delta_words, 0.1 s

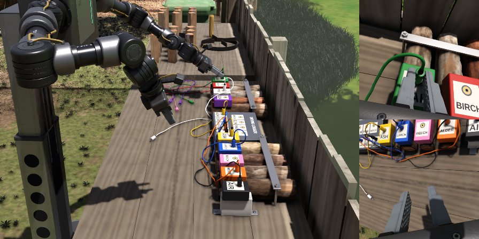R -31 556 1236, 36 85 39, 27 31 -91, 27. L 207 728 2137, 83 56 -3, -3 0 -100, 13. Base. Camera 1701, 0 42 91, 100 0 0

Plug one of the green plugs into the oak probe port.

R right 3 away 2 tipaway 0 L right 1 down 16 tipleft 2 close 13 B500500500
